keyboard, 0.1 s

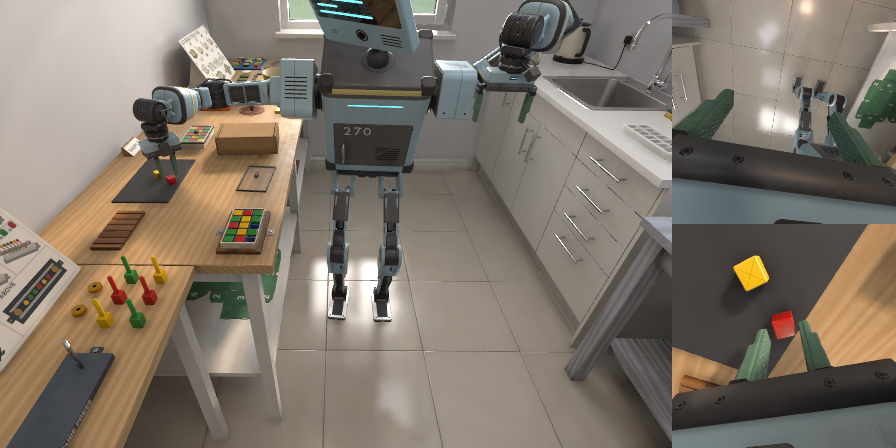R -550 624 1110, 1 100 2, 76 -1 65, 34. L 433 376 973, 0 100 0, -100 0 6, 110. Base. Camera 675, 0 60 80, 100 -1 0

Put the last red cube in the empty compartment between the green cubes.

R> f3 x3
